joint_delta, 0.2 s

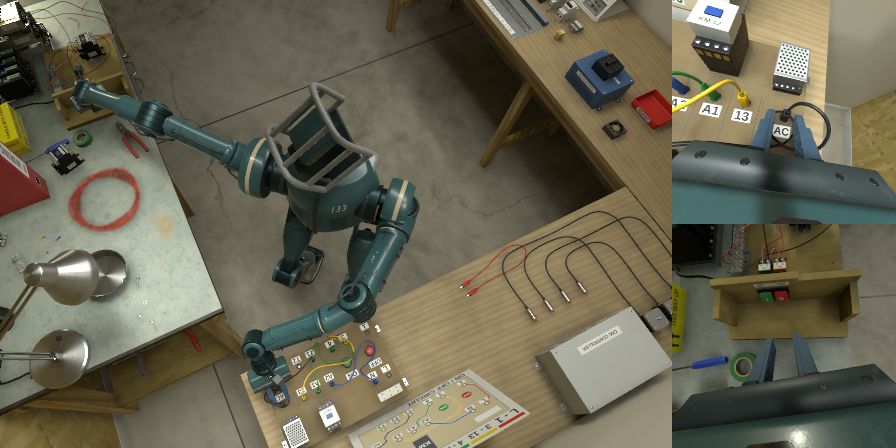R joints -13 127 -98 58 2 41 -147, -36 -872 191, -32 -46 -83, -82 57 0, 26. L joints 99 -3 -118 59 -109 83 -69, 634 66 70, 49 48 -73, 71 -71 0, 26. Torso joints 319. Base. Camera 665 229 1532, -38 -12 -92, -33 94 1

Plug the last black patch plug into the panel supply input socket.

L547532545557550532484500 B500500500
